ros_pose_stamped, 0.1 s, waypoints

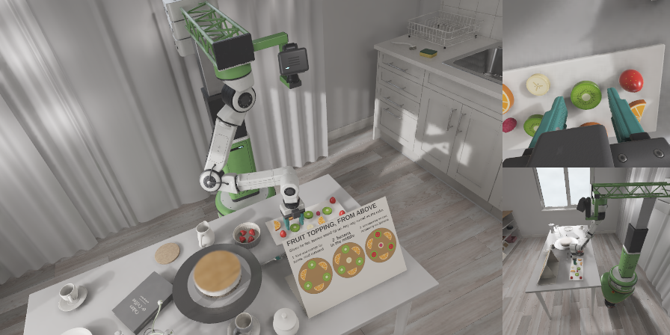R 596 75 41, 0 0 -100, 0 -100 0, 56. Base. Camera 1603 -280 1199, -78 17 -60, 32 93 -16
pose: {position: {x: 0.5959, y: 0.0745, z: 0.0414}, orientation: {x: 1.000, y: -0.001, z: -0.001, w: 0.000}}
gripper: {position: 0.0560}
base: {forward: 0.0000, left: 0.0000, turn_left: 0.000}

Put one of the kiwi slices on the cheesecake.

pose: {position: {x: 0.5961, y: 0.0752, z: 0.0246}, orientation: {x: 1.000, y: 0.000, z: 0.000, w: 0.000}}
base: {forward: 0.0000, left: -0.0003, turn_left: 0.000}
